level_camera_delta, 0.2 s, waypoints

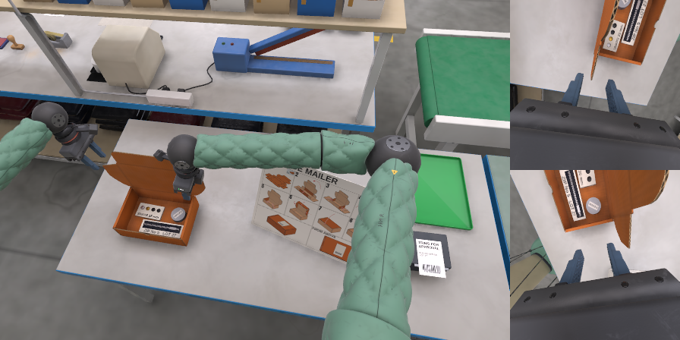R -256 879 482, -18 98 1, 18 2 98, 42. L -577 883 603, 22 97 -6, -18 -2 -98, 41. Base. Camera 1125, -5 85 53, 100 6 0

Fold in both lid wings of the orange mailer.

R517501559501500504500 L500501501500501500500 B500500500
